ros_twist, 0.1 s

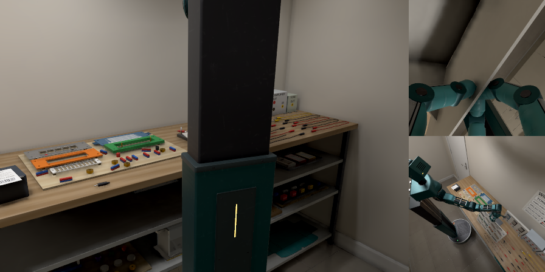R 525 -326 286, -43 -13 -89, -86 -26 45, 0, tips 0 -11 149, 5 3 147, -5 3 147. Base. Camera -875 385 503, 88 -37 -29, -38 -93 2

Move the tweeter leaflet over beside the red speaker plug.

twist: {linear: {x: 0.000, y: 0.000, z: 0.040}, angular: {x: 0.00, y: 0.00, z: 0.00}}
gripper: {position: 0.025}
thumb: {thumb_x: 0.000, thumb_y: 0.000, thumb_z: 0.000}
index: {index_x: 0.000, index_y: 0.000, index_z: 0.000}
middle: {middle_x: 0.000, middle_y: 0.000, middle_z: 0.000}
cmd_vel: {linear: {x: 0.000, y: 0.000}, angular: {z: 0.00}}
